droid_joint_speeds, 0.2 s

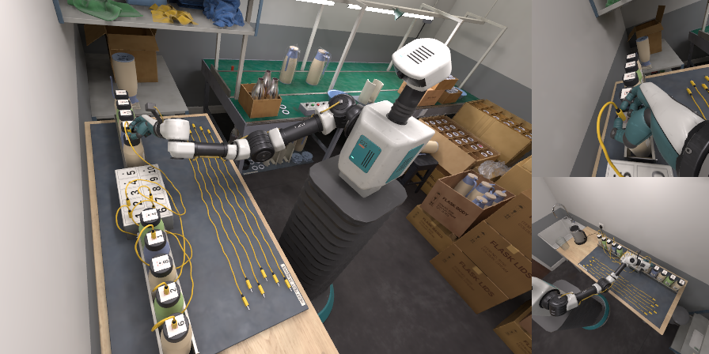R joints 50 20 48 -39 -61 128, 670 -565 212, 77 -29 -57, -35 -94 0, 8, tips 18 30 106, 18 63 107, 7 43 71, -10 41 61, -22 40 55. Torso joints 427. Base. Camera 844 302 870, -54 -49 -68, -79 57 21

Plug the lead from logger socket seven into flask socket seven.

[0.00, 0.00, 0.00, 0.00, 0.00, 0.00, 0.91, 0.000, 0.000, 0.000, 0.001, 0.004, 0.005, 0.000, 0.004, 0.005, 0.000, -0.001, 0.006, -0.003, 0.000, 0.006, 0.000, 0.000, 0.000, 0.00]
